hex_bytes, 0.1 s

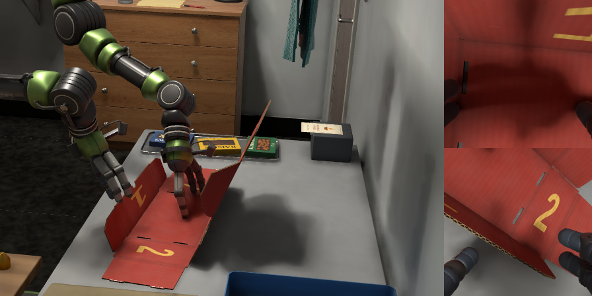R -201 606 1199, 46 87 -19, 40 -40 -83, 72, tips 0 -45 147, 12 44 147, -12 45 147. L -48 686 1333, 25 97 -2, -20 3 -98, 106, tips 0 62 145, 12 -60 147, -12 -61 147. Camera 1486, 1 38 92, 100 -3 0

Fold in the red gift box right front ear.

75A8BD7EF84E7F58D56BB80080080080080080080080080080080080080080080046880080080080080080080080D800
